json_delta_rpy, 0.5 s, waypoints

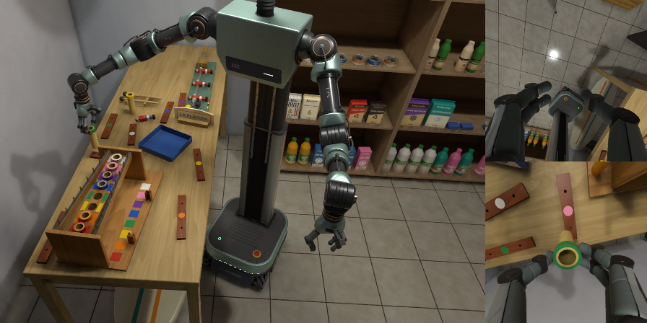R 337 -697 162, -1 0 -100, 98 19 -1, 34, tips 0 -26 145, 12 26 147, -12 25 147. L 590 453 291, 0 1 -100, 58 -82 -1, 45, tips 0 31 145, 12 -30 146, -12 -31 147. Base. Camera 1341 462 1260, -69 -27 -67, -41 91 5

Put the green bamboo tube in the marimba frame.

{"right": {"position": {"x": 6.0, "y": 2.5, "z": 4.2}, "rotation": {"roll": 0.4, "pitch": -0.2, "yaw": 0.1}, "grip": 0.15, "thumb": {"thumb_x": 0.0, "thumb_y": 10.7, "thumb_z": -2.9}, "index": {"index_x": 0.0, "index_y": -8.9, "index_z": -1.9}, "middle": {"middle_x": 0.0, "middle_y": -9.0, "middle_z": -2.0}}, "left": {"position": {"x": -0.6, "y": -0.2, "z": 0.5}, "rotation": {"roll": -0.1, "pitch": 0.0, "yaw": 0.0}, "grip": 0.36, "thumb": {"thumb_x": 0.0, "thumb_y": 0.2, "thumb_z": 0.0}, "index": {"index_x": 0.0, "index_y": -0.2, "index_z": 0.0}, "middle": {"middle_x": 0.0, "middle_y": -0.1, "middle_z": -0.1}}, "base": {"forward": 0.1, "left": 0.1, "turn_left": 0.0}}
